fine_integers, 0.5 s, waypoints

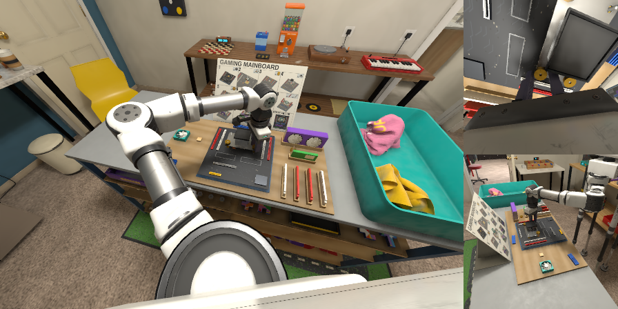R 672 -157 888, 0 0 -100, 99 17 0, 29. Base. Camera 246 -9 1369, 63 -7 -77, -11 -99 0
67230,-15685,88787,-20195,-24038,54,2884,0,0,0

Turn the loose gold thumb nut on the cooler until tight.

67246,-15687,88766,-24112,-20092,61,1784,4,0,0
